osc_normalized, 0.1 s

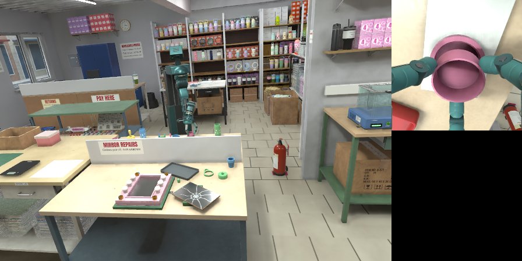R 433 -108 62, 0 0 -100, -63 78 0, 54, tips 0 -33 152, 31 18 152, -31 18 152. Base. Camera 2325 -854 827, -86 37 -35, 42 90 -9

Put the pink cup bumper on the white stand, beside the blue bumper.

[0.000, 0.006, -0.020, 0.009, 0.009, 0.001, 0.48, 0.000, 0.000, 0.000, 0.000, 0.000, 0.000, 0.000, 0.000, 0.000, 0.000, 0.000, 0.000]
